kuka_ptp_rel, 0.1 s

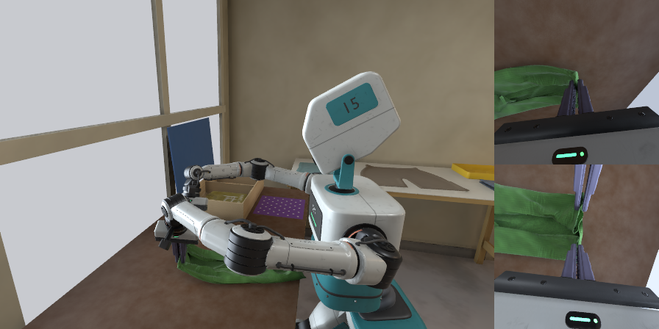R joints 98 26 -91 63 -69 79 -58, 599 -88 78, 6 39 -92, 99 7 10, 3. L joints 106 20 -104 69 -62 66 -42, 587 21 78, 12 -38 -92, 99 7 10, 7. Torso joints 204. Base. Camera 311 798 631, 6 -96 -27, -100 -7 0

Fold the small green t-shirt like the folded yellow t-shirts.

R: PTP_REL {A1 0.31, A2 0.98, A3 0.17, A4 1.78, A5 -0.25, A6 -0.62, A7 0.70}
R: GRIP(0.6)
L: PTP_REL {A1 1.02, A2 0.48, A3 -0.76, A4 1.41, A5 0.25, A6 -0.96, A7 0.56}
L: GRIP(7.8)
